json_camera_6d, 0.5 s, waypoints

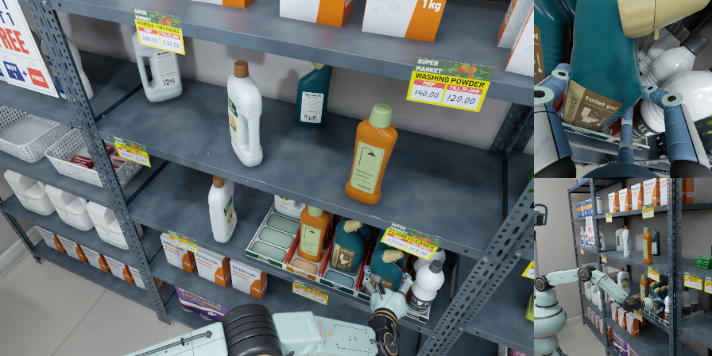R 363 288 1088, 43 -41 80, 89 30 -33, 72, tips 0 -81 144, 18 18 147, -18 19 147. Base. Camera 1071, 0 -72 -69
{"arm": {"position": [0.363, 0.288, 1.088], "rotation": [0.105, -0.863, -0.495, 0.895, 0.299, -0.331], "gripper": 0.072, "thumb": [0.000, -0.081, 0.144], "index": [0.018, 0.018, 0.147], "middle": [-0.018, 0.019, 0.147]}, "base": [0.000, 0.000, 0.000]}

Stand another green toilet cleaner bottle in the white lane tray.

{"arm": {"position": [0.362, 0.287, 1.086], "rotation": [0.109, -0.861, -0.496, 0.895, 0.302, -0.329], "gripper": 0.109, "thumb": [0.000, -0.097, 0.139], "index": [0.037, 0.027, 0.147], "middle": [-0.037, 0.028, 0.147]}, "base": [0.000, 0.000, 0.000]}
